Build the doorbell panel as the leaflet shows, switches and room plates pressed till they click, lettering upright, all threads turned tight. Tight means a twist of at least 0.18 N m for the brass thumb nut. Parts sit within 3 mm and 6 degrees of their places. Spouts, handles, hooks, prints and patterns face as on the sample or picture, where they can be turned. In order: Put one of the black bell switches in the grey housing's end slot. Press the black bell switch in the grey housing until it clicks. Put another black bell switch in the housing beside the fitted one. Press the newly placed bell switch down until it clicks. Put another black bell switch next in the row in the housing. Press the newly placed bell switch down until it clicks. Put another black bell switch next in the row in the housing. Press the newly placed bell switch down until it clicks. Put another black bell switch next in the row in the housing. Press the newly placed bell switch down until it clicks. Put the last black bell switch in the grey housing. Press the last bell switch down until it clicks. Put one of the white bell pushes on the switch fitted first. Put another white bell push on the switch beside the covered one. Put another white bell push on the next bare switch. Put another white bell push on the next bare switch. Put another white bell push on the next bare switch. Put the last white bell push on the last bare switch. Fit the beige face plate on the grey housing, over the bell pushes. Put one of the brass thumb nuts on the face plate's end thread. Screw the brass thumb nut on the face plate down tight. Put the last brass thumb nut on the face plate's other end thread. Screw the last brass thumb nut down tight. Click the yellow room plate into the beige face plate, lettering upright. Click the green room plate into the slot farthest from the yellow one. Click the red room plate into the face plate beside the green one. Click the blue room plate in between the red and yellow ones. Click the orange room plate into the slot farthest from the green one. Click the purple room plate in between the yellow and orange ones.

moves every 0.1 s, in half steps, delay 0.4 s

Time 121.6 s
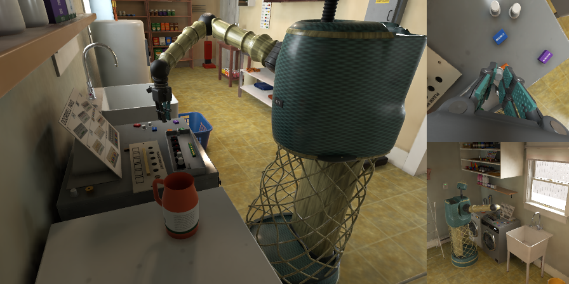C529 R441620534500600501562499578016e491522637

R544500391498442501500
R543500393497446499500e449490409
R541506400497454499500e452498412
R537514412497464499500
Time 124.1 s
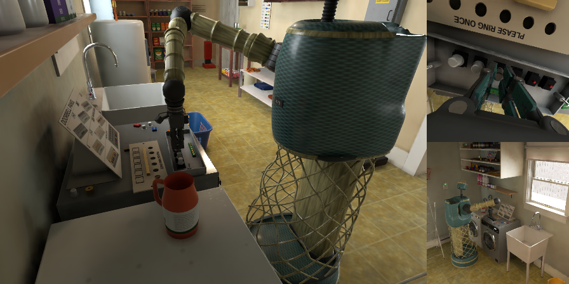C529 R462628483500600500474500597016e461514588

R502512499
R500500500
hold
hold
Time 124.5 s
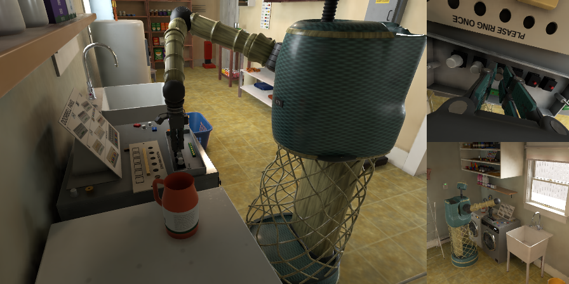C529 R462629483499600500474500597016e461514588

hold
hold
hold
hold
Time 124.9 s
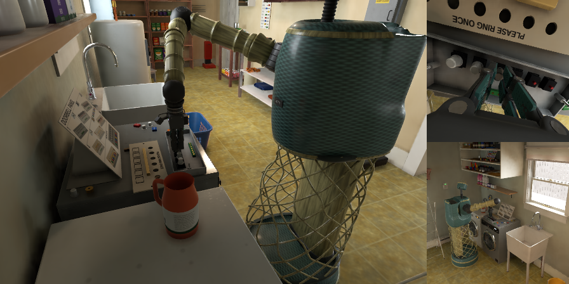C529 R462629483500600500474500597016e461514588

R503500501
R504498501
R506500500
R504504499
R500504500
R499504503
R498502501
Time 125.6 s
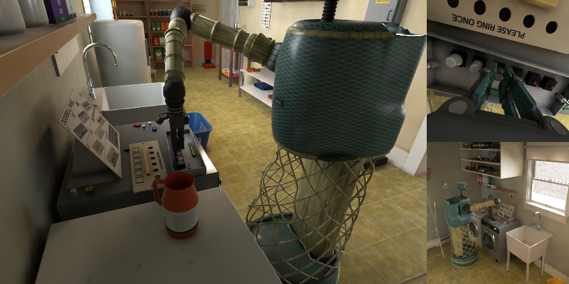C529 R463628483500600500474500597016e461514588

R497500499
hold
R501500496
R503500497
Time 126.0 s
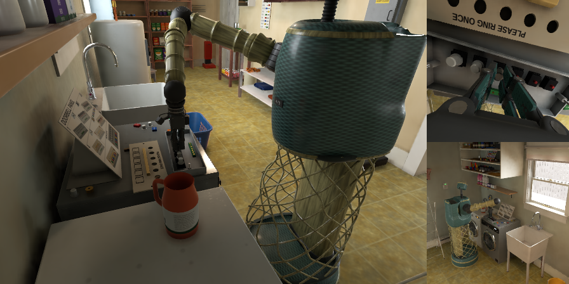C529 R463629483500600500474500597016e461514588

hold
R503500501
hold
hold
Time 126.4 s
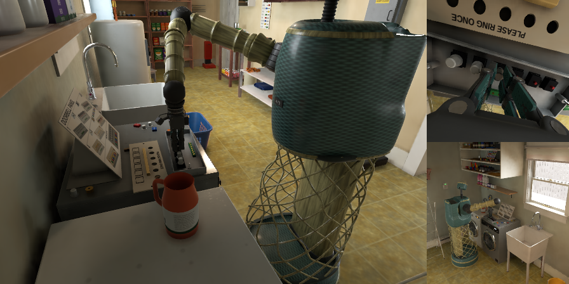C529 R463629483500600500474500597016e461514588

R500502500
R500506500
R500508500
hold
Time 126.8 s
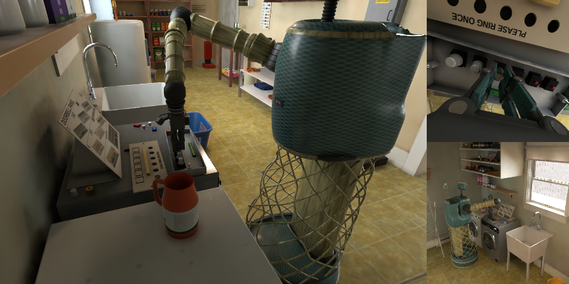C529 R463629483500600500474500597016e461514588

R499502498
hold
hold
R502500499500500500513
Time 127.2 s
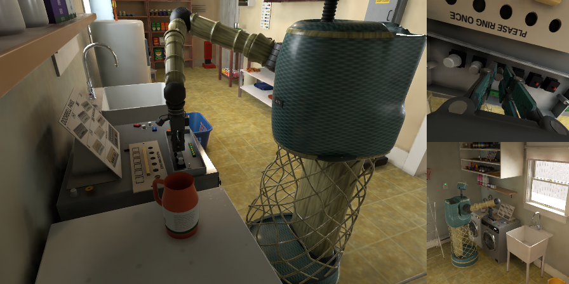C529 R463630483500600500474500597016e461515588

R502496499
R502482499
R497464503
R478454524500506500500
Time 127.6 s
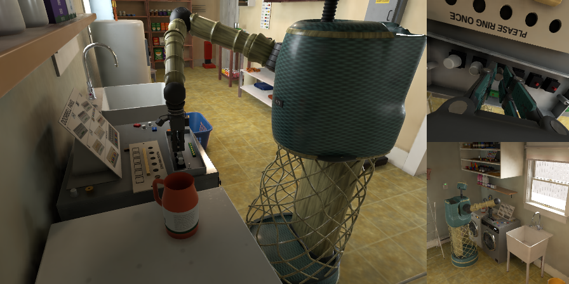C529 R463630483500600500474500597016e461515588

R460456551500512500500
R441474576500520500500
R429490591500528500500
R426498594502534499500e537522581
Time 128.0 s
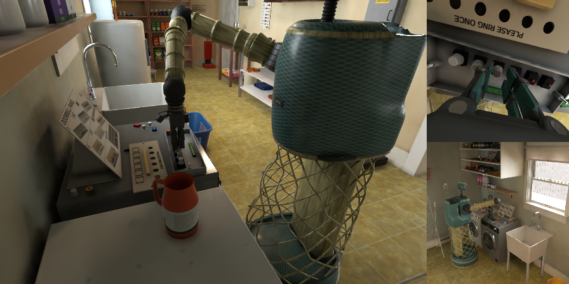C529 R462625484500600500474500597029e462513589

R426500594502538499500
R424502594500542500500
R426502594501542502500
R426500594503542501500
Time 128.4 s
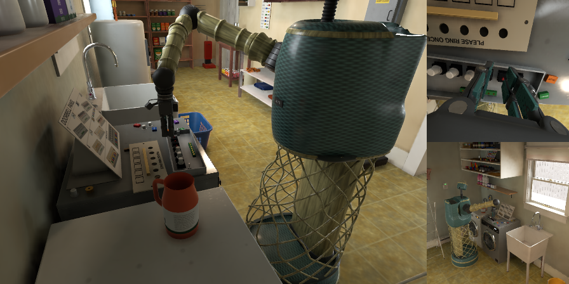C529 R449620501500600499492501600029e470512605

R424498594503542501500
R424498594503540501500
R427502593502536499500
R434516583500528500500
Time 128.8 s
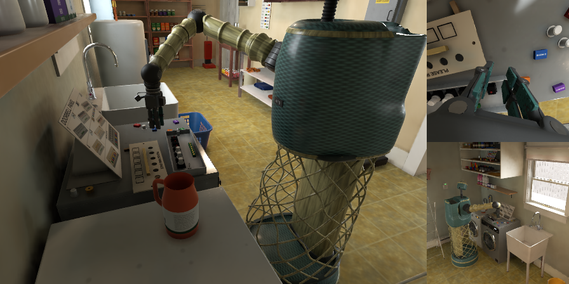C529 R432621522500600499523501597029e478517621

R443530569501522502500
R465538541503514501500
R486540515503506501500
R498528501
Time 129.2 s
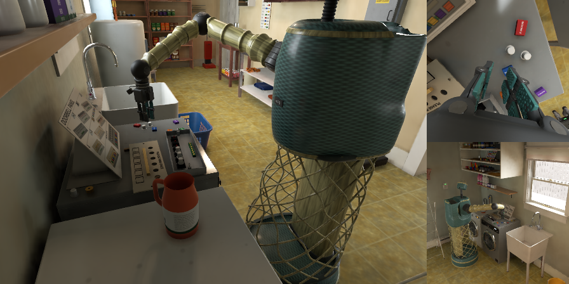C529 R416621542501600499549500587029e484521629

R501514497e498512501
R502506499501500502500
R502502499
hold
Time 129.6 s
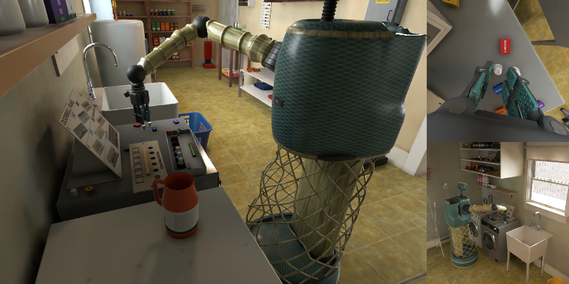C529 R409630550501600500557500582029e484525630

hold
hold
hold
hold
